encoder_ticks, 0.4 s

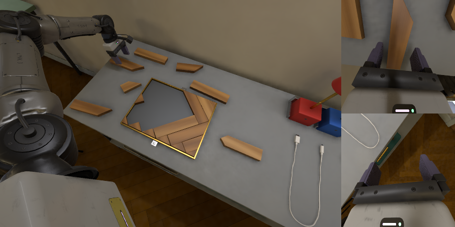R joints 20 78 -27 135 -127 78 61, 415 -385 166, 48 -7 -88, -16 -99 0, 94. L joints 67 91 -96 69 -62 63 -92, 336 725 61, 13 -22 -97, -86 -51 0, 66. Torso joints 282. Base. Head 56 63. Camera 195 52 651, 25 37 -89, 83 -56 0
2277,2939,1741,3582,603,2938,2737,94,2815,3085,953,2830,1345,2764,1000,66,282,0,0,2048,2683,2769

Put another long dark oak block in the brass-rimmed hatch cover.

2278,2938,1741,3583,603,2938,2737,94,2784,3056,933,2805,1378,2724,974,66,282,0,0,2048,2683,2769
